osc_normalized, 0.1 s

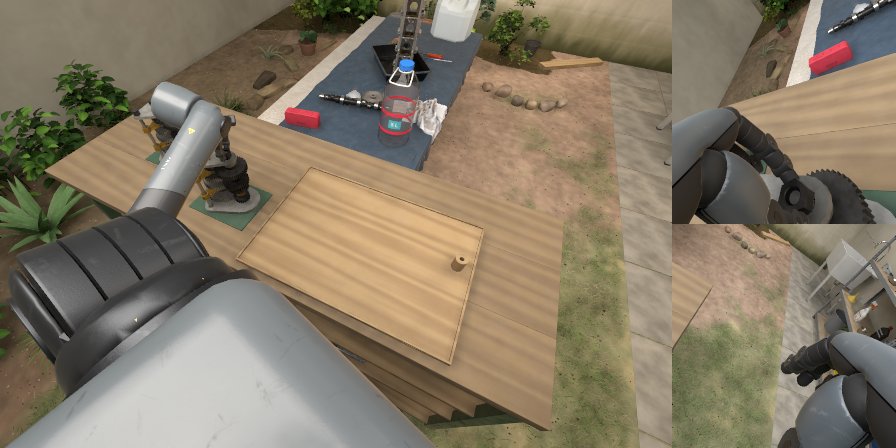R 486 -382 331, 0 0 -100, 100 0 0, 96, tips 17 -13 122, 29 106 123, 6 107 125, -18 107 121. L 345 686 212, 0 1 -100, -62 -78 0, 11, tips 17 -26 124, 25 -62 125, 6 -45 63, -14 -43 57. Base. Head 43 54. Camera 103 48 720, 43 40 -81, 68 -73 0

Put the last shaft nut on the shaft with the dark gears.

[0.000, 0.000, 0.000, 0.000, 0.000, 0.000, -1.00, 0.000, 0.000, 0.000, 0.000, 0.000, 0.000, 0.000, 0.000, 0.000, 0.000, 0.000, 0.000, 0.011, -0.001, -0.001, -0.001, -0.001, -0.332, 1.00, 0.000, 0.000, 0.000, 0.000, 0.000, 0.000, 0.000, 0.000, 0.000, 0.000, 0.000, 0.000, 0.000, 0.000, 0.000, 0.000, 0.000]
